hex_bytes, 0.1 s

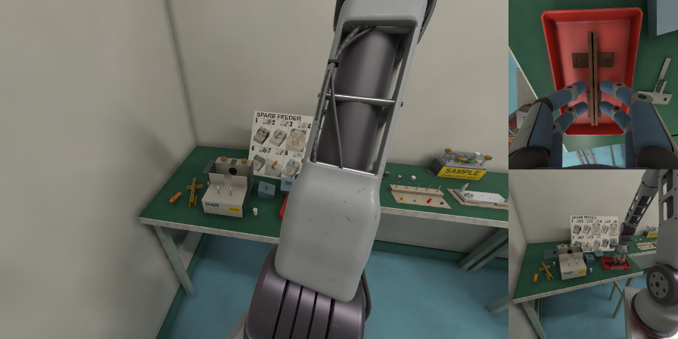R 219 548 487, -3 100 0, 39 1 92, 19, tips 18 -18 146, 18 17 146, -18 17 146, -18 -17 146. Base. Head -50 37. Camera 1388, 0 60 80, 100 0 0

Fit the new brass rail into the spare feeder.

8607EF7817FC802839C3C80080080080080080080080080080080D800800800800800800
